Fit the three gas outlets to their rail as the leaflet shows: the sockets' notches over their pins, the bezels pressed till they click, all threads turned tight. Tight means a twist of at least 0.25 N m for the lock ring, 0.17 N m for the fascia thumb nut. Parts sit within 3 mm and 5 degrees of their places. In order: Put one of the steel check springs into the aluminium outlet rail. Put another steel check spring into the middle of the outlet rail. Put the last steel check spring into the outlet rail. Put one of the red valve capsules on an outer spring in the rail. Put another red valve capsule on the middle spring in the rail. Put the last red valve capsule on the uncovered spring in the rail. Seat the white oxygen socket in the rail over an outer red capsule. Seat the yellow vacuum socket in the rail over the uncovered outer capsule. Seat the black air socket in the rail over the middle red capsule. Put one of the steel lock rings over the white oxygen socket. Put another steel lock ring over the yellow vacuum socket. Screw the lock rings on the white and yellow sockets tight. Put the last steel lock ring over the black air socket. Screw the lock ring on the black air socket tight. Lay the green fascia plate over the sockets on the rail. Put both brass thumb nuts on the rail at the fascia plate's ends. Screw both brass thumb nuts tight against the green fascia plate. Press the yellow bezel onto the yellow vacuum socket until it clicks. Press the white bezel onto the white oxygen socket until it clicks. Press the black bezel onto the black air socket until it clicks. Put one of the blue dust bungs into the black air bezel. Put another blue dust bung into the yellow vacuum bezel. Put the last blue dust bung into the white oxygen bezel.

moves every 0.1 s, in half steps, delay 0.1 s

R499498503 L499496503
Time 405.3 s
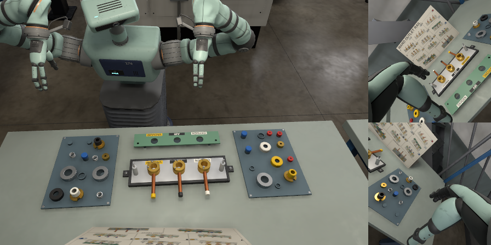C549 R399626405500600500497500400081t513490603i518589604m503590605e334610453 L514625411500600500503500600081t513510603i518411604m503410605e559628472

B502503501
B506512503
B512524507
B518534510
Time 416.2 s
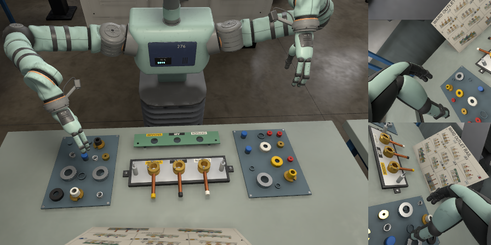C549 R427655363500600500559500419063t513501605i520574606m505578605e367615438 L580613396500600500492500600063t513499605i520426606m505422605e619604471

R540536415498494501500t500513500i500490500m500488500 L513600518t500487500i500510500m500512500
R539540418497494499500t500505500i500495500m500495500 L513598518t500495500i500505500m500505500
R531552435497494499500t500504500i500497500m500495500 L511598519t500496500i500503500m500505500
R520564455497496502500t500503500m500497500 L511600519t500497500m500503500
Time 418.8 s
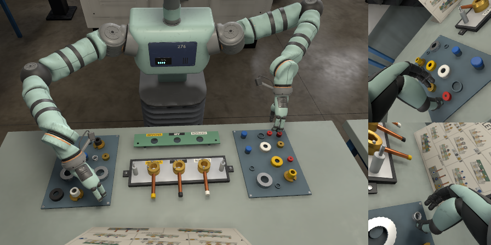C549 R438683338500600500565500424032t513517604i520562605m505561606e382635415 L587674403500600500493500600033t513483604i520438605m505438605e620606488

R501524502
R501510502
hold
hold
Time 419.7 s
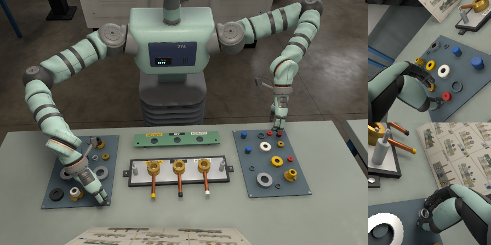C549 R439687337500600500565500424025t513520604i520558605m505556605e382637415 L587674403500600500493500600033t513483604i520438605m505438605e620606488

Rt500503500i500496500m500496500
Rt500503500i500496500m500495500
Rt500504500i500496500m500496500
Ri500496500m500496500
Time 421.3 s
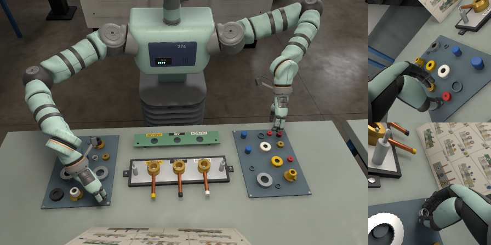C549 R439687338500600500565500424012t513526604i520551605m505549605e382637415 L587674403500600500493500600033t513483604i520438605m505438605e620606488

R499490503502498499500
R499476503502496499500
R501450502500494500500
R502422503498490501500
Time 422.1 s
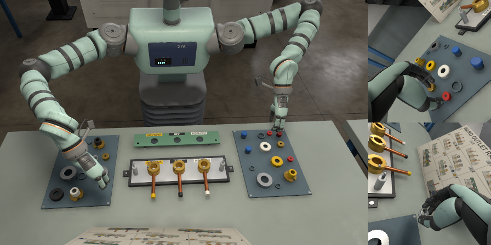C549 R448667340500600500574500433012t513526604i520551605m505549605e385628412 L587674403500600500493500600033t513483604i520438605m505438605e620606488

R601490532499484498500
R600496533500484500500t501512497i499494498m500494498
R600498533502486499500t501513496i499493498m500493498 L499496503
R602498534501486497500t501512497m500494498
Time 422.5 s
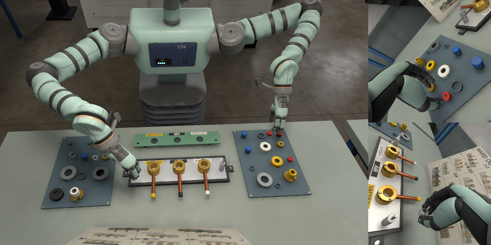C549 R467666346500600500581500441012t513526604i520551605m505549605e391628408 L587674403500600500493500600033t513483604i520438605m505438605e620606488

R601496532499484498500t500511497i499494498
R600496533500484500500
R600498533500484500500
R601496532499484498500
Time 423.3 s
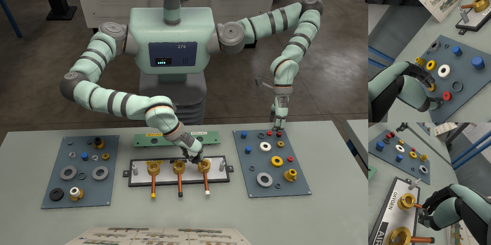C549 R515667361500600501593500463012t513526604i520551605m505549605e425628396 L587674403500600500493500600033t513483604i520438605m505438605e620606488

R550538517499488498500
R521538508499490498500t501516495
R502526503t500513496i498493498m500494497
Rt500511497i498495499m500495498
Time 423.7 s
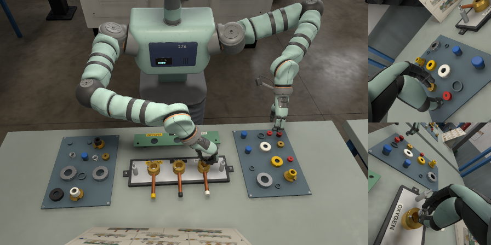C549 R522675363500600500595500470012t514526604i520551605m505549605e431633395 L587674403500600500493500600033t513483604i520438605m505438605e620606488

hold
Ri499494498
hold
hold
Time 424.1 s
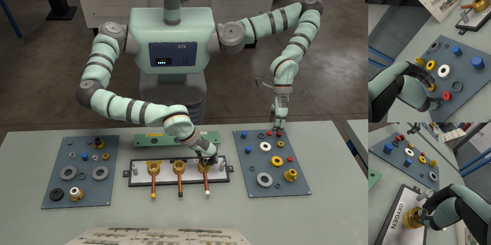C549 R522675363500600500595500470012t513525604i520551605m506549606e431634395 L587674403500600500493500600033t513483604i520438605m505438605e620606488

R497498502
R495498503
hold
hold
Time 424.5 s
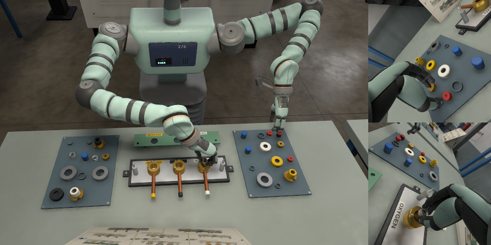C549 R522675363500600500595500470012t513525604i520551605m506549605e431634395 L587674403500600500493500600033t513483604i520438605m505438605e620606488

hold
R497502502
R497508502
R497512502
R498510501
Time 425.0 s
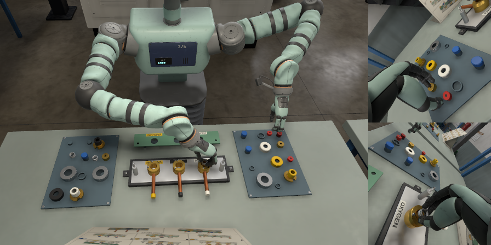C549 R522677363500600500595500470012t513525604i520551605m506549605e431634395 L587674403500600500493500600033t513483604i520438605m505438605e620606488

R498504501
hold
hold
Rt500506498i499497499m500497498
Rt501500500i500499500m500499500
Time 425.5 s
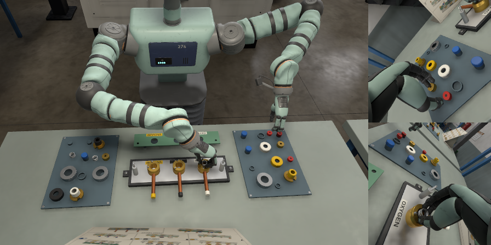C549 R522678363500600500595500470012t513525604i520551605m506549605e431636396 L587674403500600500493500600033t513483604i520438605m505438605e620606488

Rt500499500i500501500m500501500
Rt500498500i500502500m500502500
Rt500498500i500503500m500503500
Rt500497500i500503500m500503500
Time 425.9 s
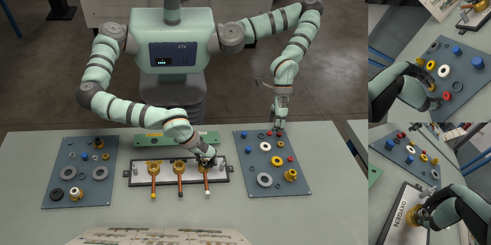C549 R522678363500600500595500470016t513523605i520553605m506551605e431636395 L587674403500600500493500600033t513483604i520438605m505438605e620606488

Rt500494500i500505500m500508500
Rt499494500
Rt499496500
Rt500501500
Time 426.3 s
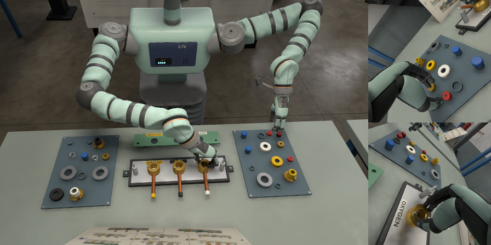C549 R522678363500600500595500470027t513518605i520558605m506558605e431636395 L587674403500600500493500600033t513483604i520438605m505438605e620606488

Rt500502500
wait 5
R498480504
R495464503500502500500t500498500i500503500m500502500
R479446504500508500500m500503500
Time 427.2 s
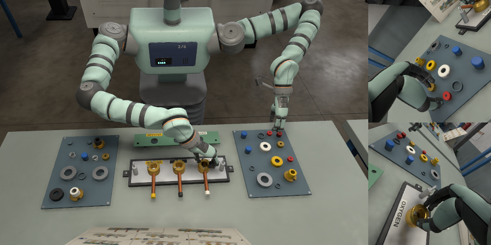C549 R522676363500600500595500469027t513519605i520558605m506559605e430633395 L587674403500600500493500600033t513483604i520438605m505438605e620606488

R459436506500514500500i500503500
R428454508500516500500
R402480512502518499500t500499500
R389492513503518501500
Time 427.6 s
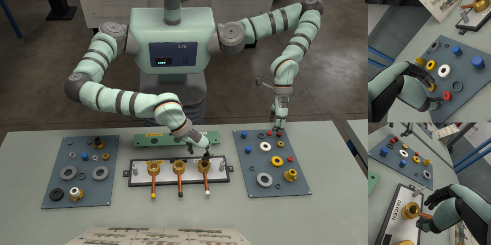C549 R510666364501600500591499459031t513518605i520561605m506562605e416627397 L587674403500600500493500600033t513483604i520438605m505438605e620606488

R388496512501518502500
R391498512501520502500
R392500514503520501500
R389498513503518501500
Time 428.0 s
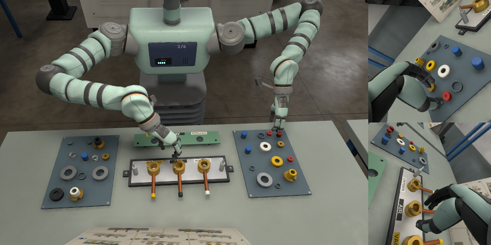C549 R486665366501600500584499446032t513517605i520562605m506562605e395625406 L587674403500600500493500600033t513483604i520438605m505438605e620606488

R388498512501518502500
R388498512501518502500
R389498513503518501500e430482570
R389500513503520501500e436476576
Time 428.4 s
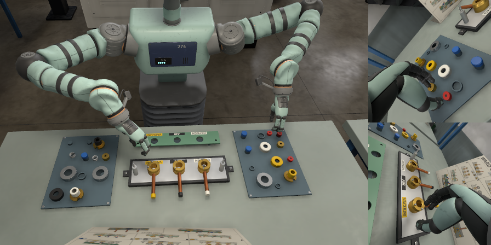C549 R465665368501600500577499437032t513517605i520562605m506562605e381623416 L587674403500600500493500600033t513483604i520438605m505438605e620606488

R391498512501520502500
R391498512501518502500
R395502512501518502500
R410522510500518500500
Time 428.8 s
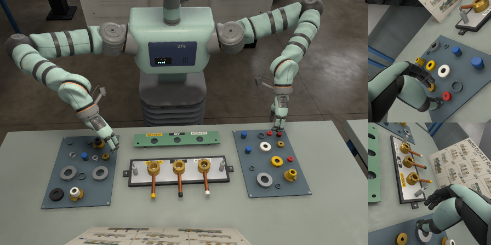C549 R441665371501600500567500426032t513517605i520562605m506562605e368618434 L587674403500600500493500600033t513483604i520438605m505438605e620606488

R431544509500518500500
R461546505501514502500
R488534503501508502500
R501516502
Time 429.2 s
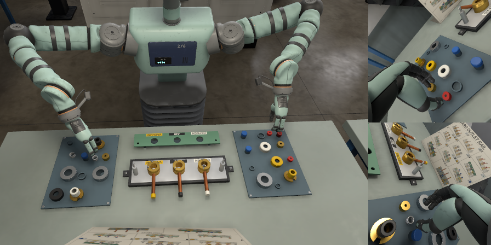C549 R426674372501600501557500418032t513517605i520562605m506562605e363617444 L587674403500600500493500600033t513483604i520438605m505438605e620606488

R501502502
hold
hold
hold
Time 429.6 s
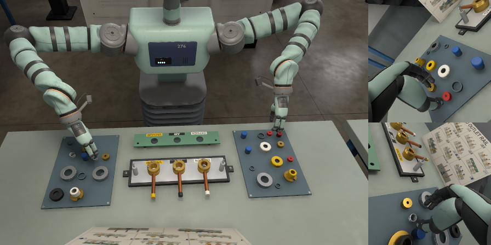C549 R426676372500600501556500417032t513517605i520562605m506562605e363617444 L587674403500600500493500600033t513483604i520438605m505438605e620606488

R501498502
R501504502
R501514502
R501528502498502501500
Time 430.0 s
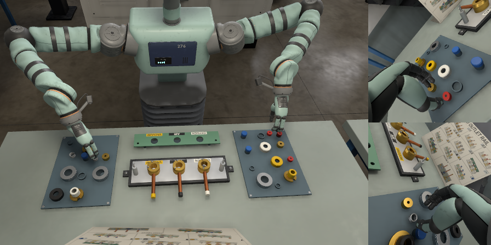C549 R426677372500600501556500417032t513517605i520562605m506562605e363618444 L587674403500600500493500600033t513483604i520438605m505438605e620606488

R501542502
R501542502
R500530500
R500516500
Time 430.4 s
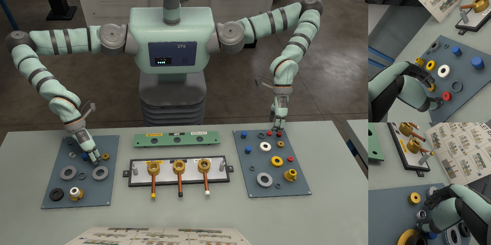C549 R427686372500600500556500417032t513517605i520562605m506562605e364621442 L587674403500600500493500600033t513483604i520438605m505438605e620606488

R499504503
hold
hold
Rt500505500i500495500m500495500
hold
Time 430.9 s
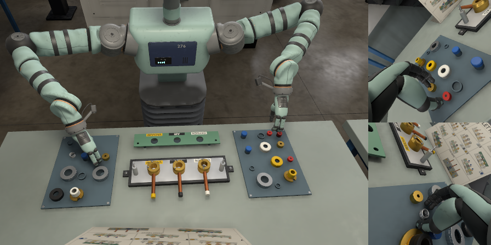C549 R427687372500600500556500417032t513517605i520562605m506562605e364622441 L587674403500600500493500600033t513483604i520438605m505438605e620606488

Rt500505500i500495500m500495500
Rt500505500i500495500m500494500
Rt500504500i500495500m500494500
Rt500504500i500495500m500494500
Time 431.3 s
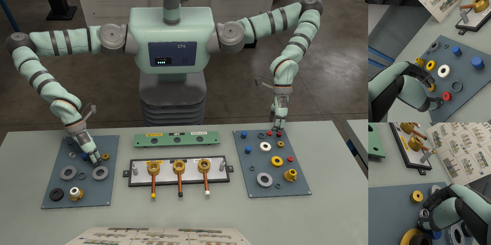C549 R427687372500600500556500417021t513522605i520556605m506556605e364622441 L587674403500600500493500600033t513483604i520438605m505438605e620606488

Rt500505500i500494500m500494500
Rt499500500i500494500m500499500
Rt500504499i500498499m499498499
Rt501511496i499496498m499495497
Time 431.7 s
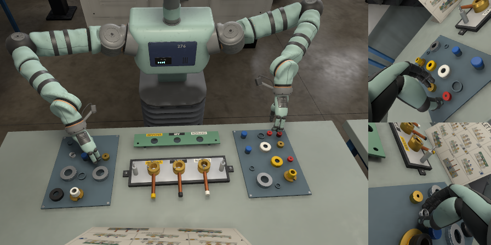C549 R427687372500600500556500417015t513524605i520551606m506551606e364622441 L587674403500600500493500600033t513483604i520438605m505438605e620606488

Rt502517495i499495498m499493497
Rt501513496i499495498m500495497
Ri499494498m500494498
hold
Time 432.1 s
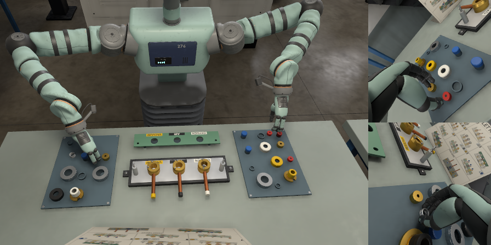C549 R427687372500600500556500417012t513527604i520551606m505551605e364622441 L587674403500600500493500600033t513483604i520438605m505438605e620606488

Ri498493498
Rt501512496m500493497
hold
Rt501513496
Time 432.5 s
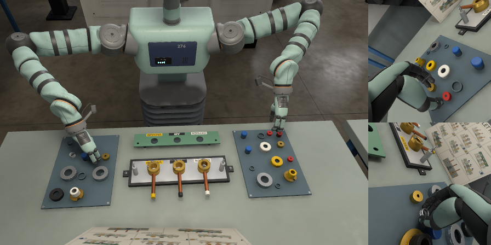C549 R427687372500600500556500417012t513526604i520551606m505551606e364622441 L587674403500600500493500600033t513483604i520438605m505438605e620606488

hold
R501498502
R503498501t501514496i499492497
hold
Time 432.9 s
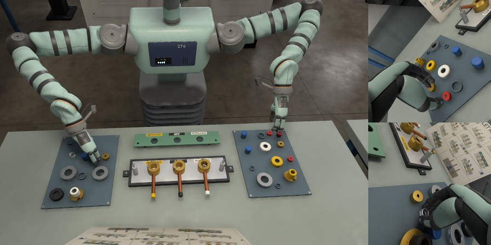C549 R427687372500600500556500417012t513526604i520551606m506551605e364622441 L587674403500600500493500600033t513483604i520438605m505438605e620606488

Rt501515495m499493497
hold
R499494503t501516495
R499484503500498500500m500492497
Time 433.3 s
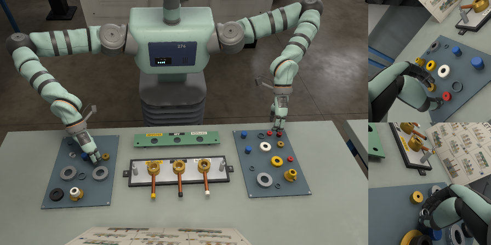C549 R427687372500600500556500417012t513526604i520551605m505550605e364622441 L587674403500600500493500600033t513483604i520438605m505438605e620606488

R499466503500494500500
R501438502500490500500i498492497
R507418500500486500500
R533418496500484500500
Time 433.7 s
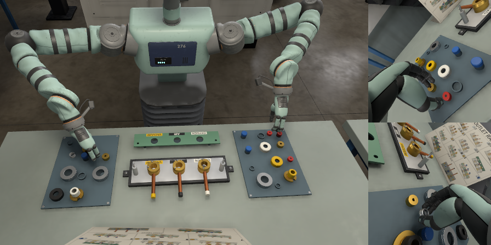C549 R427678372500600500560500420012t513526604i520551605m505550606e364618443 L587674403500600500493500600033t513483604i520438605m505438605e620606488

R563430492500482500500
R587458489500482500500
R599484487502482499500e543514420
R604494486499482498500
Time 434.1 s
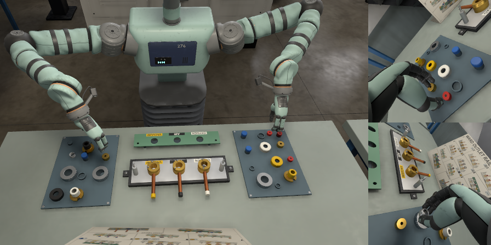C549 R442666370499600500570501429012t513526604i519551605m505550605e370619430 L587674403500600500493500600033t513483604i520438605m505438605e620606488

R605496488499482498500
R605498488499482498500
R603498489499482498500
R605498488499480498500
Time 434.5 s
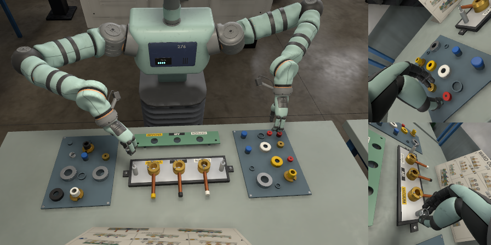C549 R465666366500600501580501440012t513526604i519551605m505550605e384623413 L587674403500600500493500600033t513483604i520438605m505438605e620606488

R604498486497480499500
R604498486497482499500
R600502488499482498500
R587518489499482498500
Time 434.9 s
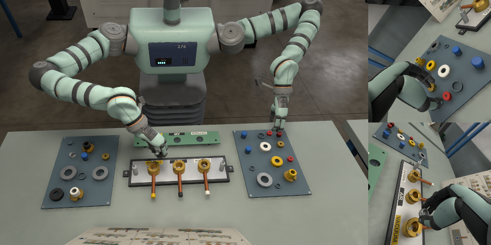C549 R486666364499600500587501451012t513526604i519551605m505550605e398625404 L587674403500600500493500600033t513483604i520438605m505438605e620606488

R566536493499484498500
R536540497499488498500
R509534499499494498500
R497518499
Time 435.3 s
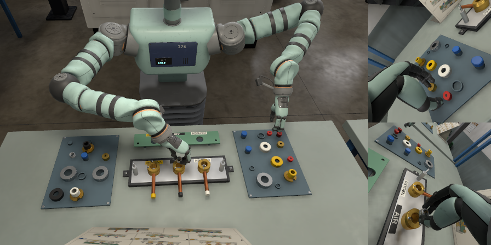C549 R501672362499600501592501461012t513526604i519551605m505550605e412631398 L587674403500600500493500600033t513483604i520438605m505438605e620606488

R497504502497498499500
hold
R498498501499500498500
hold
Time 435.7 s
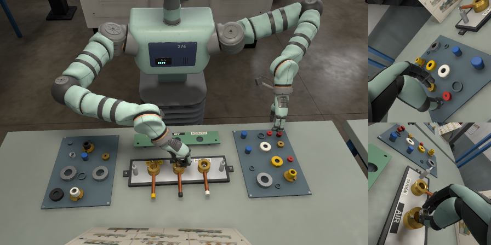C549 R501675362500600500593500463012t513526604i519551605m505550605e412633398 L587674403500600500493500600033t513483604i520438605m505438605e620606488

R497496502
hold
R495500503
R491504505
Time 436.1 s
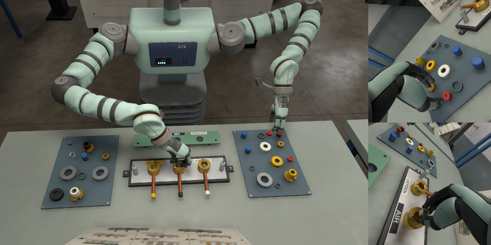C549 R501675362500600500593500463012t513526604i519551605m505550605e411633398 L587674403500600500493500600033t513483604i520438605m505438605e620606488

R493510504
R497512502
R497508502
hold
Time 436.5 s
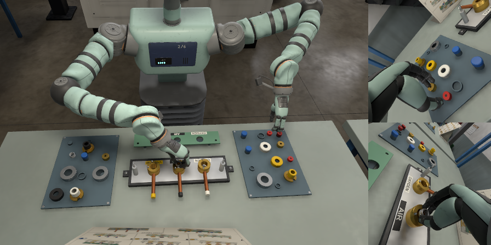C549 R500678362500600500593500463012t513526604i519551605m505550605e411635399 L587674403500600500493500600033t513483604i520438605m505438605e620606488

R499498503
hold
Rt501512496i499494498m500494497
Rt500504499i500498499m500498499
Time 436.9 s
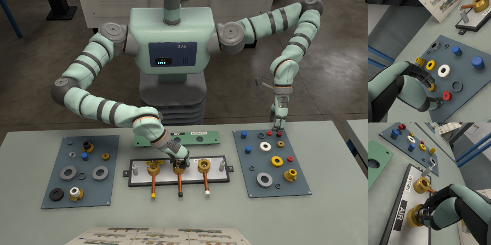C549 R500678362500600500593500463012t513526604i519551605m505550605e411635399 L587674403500600500493500600033t513483604i520438605m505438605e620606488

Rt500499500i500501500m500501500
Rt500499500i500501500m500501500
Rt500498500i500502500m500502500
Rt500498500i500503500m500503500
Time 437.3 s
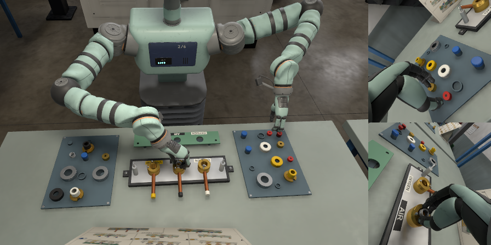C549 R500678362500600500593500463015t513524605i520552605m505551606e411635399 L587674403500600500493500600033t513483604i520438605m505438605e620606488

Rt500495500i500506500m500508500
Rt500494500m500508500
Rt500497500
hold
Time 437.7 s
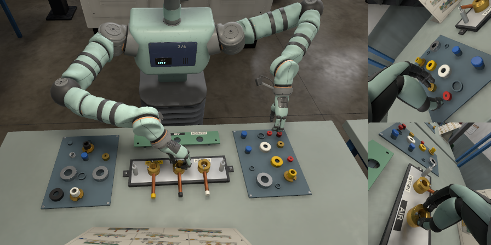C549 R500678362500600500593500463024t512520605i520557605m505557605e411635399 L587674403500600500493500600033t513483604i520438605m505438605e620606488

Rt500501500
hold
R497496502
hold
Rm500499500
R499496503
Rm500498500
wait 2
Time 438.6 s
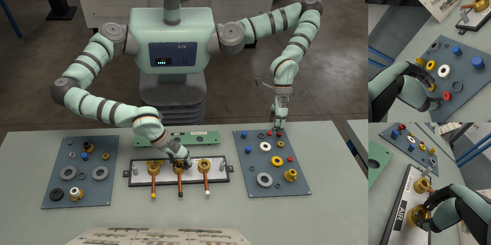C549 R500678362500600500593500463026t512520605i520559605m505559605e411635399 L587674403500600500493500600033t513483604i520438605m505438605e620606488

hold
hold
R497496502
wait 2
R497498502
hold
R498494504
R498482504
R495466503500502500500t500497500i500503500m500503500
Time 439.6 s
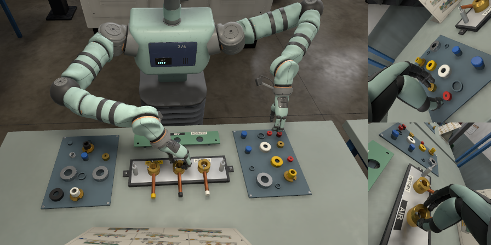C549 R500677362500600500593500463026t512520605i520559605m505558605e410634399 L587674403500600500493500600033t513483604i520438605m505438605e620606488

R481446504500506500500
R459436506500510500500
R427454511500514500500e438466526
R402480515500514500500e421476539
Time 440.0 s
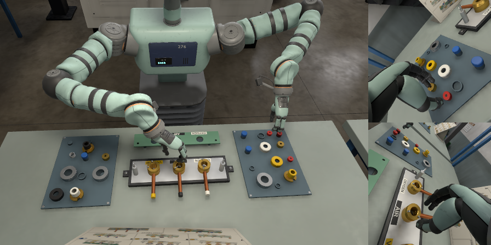C549 R491666363500600499590500456032t512517605i520561605m505561605e402626402 L587674403500600500493500600033t513483604i520438605m505438605e620606488

R391494517503514501500
R389498518503516501500
R389500518501516502500
R391498517501514502500
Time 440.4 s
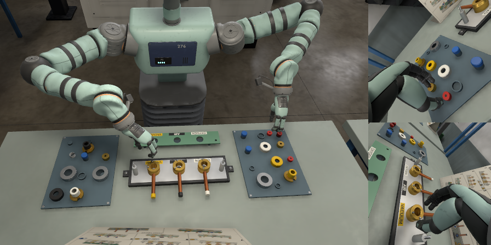C549 R468665366500600500584500446032t512517605i520562605m505561605e383624414 L587674403500600500493500600033t513483604i520438605m505438605e620606488

R391498517503514501500
R390498515502514499500
R390498515500514500500
R389498518501516502500
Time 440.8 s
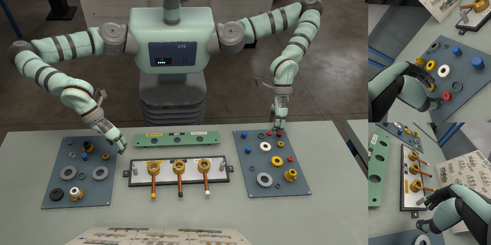C549 R444665370501600500578499437032t512517605i520562605m505561605e369620431 L587674403500600500493500600033t513483604i520438605m505438605e620606488

R391498517501516502500
R394498518501514502500
R394498518501514502500
R395502516501514502500
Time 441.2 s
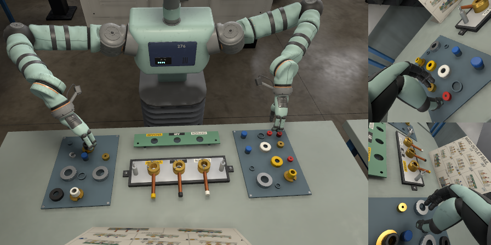C549 R420665373500600500570500429032t512517605i520562605m505561605e362614449 L587674403500600500493500600033t513483604i520438605m505438605e620606488

R411524514501514502500
R432544511501514502500
R462544507500510500500
R488534503500506500500
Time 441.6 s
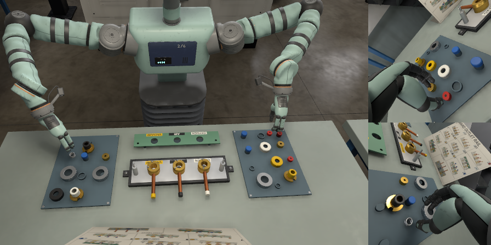C549 R405673375500600500563500422032t512517605i520562605m505561605e361611457 L587674403500600500493500600033t513483604i520438605m505438605e620606488

R498516501
hold
hold
hold
hold
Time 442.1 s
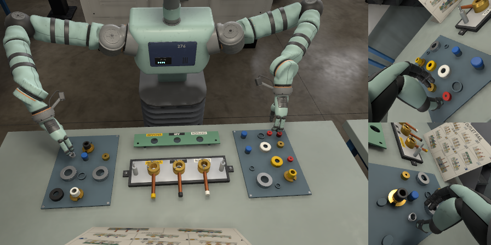C549 R405676375500600500562500422032t512517605i520562605m505561605e361612456 L587674403500600500493500600033t513483604i520438605m505438605e620606488

R501498502
R503498501
hold
hold
hold
